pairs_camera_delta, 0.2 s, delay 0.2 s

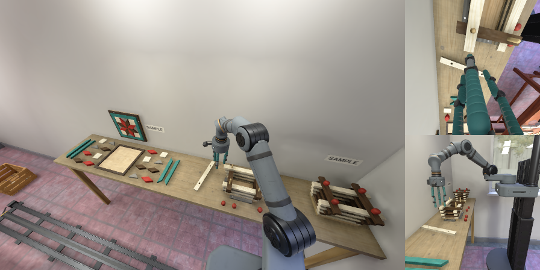R 105 180 878, 1 77 63, 62 49 -61, 58. Base. Camera 869, 0 -77 -64

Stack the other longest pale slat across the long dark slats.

position x=-68 y=+50 z=+61 rotation rx=+0.0 ry=-16.7 rz=-13.0 grip=-6 | base forward=+0 left=+0 turn_left=+0.0
